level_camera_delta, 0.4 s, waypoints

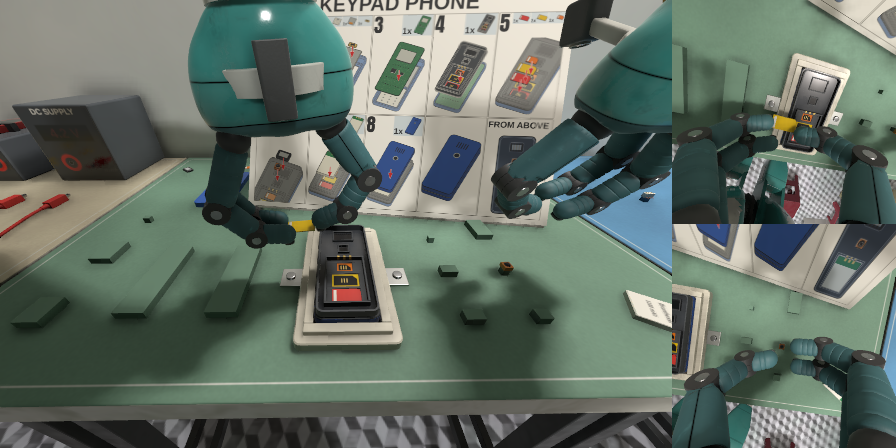R 179 111 186, -3 94 33, 97 -5 22, 12, tips 0 -15 129, 12 14 131, -12 14 131. L -29 123 168, 5 100 6, 97 -6 22, 16, tips 0 18 129, 12 -18 131, -12 -13 129. Base. Head 17 34. Camera 189, 0 56 83, 100 0 0

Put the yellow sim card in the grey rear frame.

R500500500500500500501t500500500i500500500m500500500 L538527478493502506485t500498499i500505498m500500500 B500500500
